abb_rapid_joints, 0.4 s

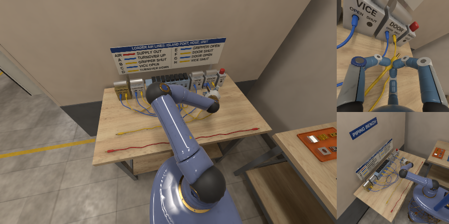R joints -25 66 -66 124 -15 -52 144, 584 -299 106, 78 -49 -40, -44 -87 21, 8, tips 0 -14 132, 7 5 129, -11 8 133. Torso joints 542. Base. Head -12 52. Camera 14 136 710, 60 -13 -79, -21 -98 0
MoveAbsJ [-24.5,66.4,-66.0,123.5,-15.4,-52.5,143.5], vmax, fine, tool0;
g_MoveTo 8.2;
Set_thumb [0.0,-14.0,132.4];
Set_index [7.2,4.5,128.7];
Set_middle [-11.5,7.6,132.7];
Set_torso [542.4];
Set_base [0.0,0.0,0.0];
Set_head [-12.0,52.0];

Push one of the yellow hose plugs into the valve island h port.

MoveAbsJ [-7.1,66.3,-62.4,108.6,-40.0,-75.3,149.3], vmax, fine, tool0;
g_MoveTo 0.5;
Set_thumb [0.0,0.9,120.5];
Set_index [1.8,0.3,126.8];
Set_middle [6.4,-8.5,111.8];
Set_base [0.1,0.0,0.0];
